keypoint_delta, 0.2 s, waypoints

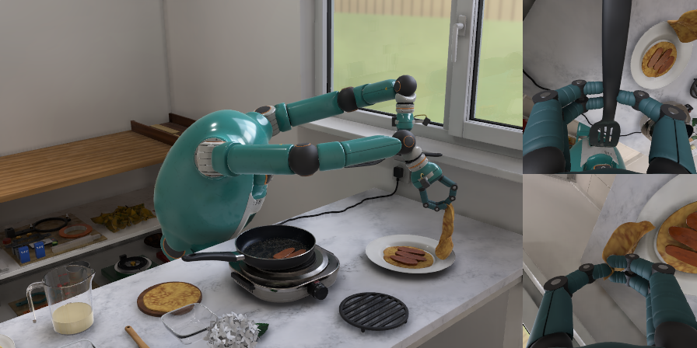R 528 695 1693, 56 82 -12, -80 57 17, 0, tips 0 -7 130, 12 5 132, -12 5 131. L 458 624 1969, -1 99 -15, -12 -15 -98, 13, tips 0 16 129, 12 -14 130, -12 -13 130. Base. Camera 1662, -1 32 95, 100 3 0

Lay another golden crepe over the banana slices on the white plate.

R470530511500500498500500498t500507496i500494497m500495497 L500500501502501512498498487t500485491i500512494m500512494 B500500500
